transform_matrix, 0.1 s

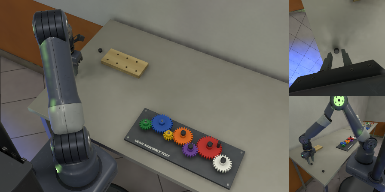R 431 308 37, 1 1 -100, 13 -99 0, 32. Base. Camera -330 -480 1177, 54 30 -78, 49 -87 0
matrix: 0.992 0.127 0.006 0.431 0.127 -0.992 0.005 0.308 0.007 -0.004 -1.000 0.037; gripper: 0.032
base: 0.000 0.000 0.000

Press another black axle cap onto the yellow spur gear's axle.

matrix: 0.992 0.127 0.006 0.431 0.127 -0.992 0.005 0.309 0.007 -0.004 -1.000 0.032
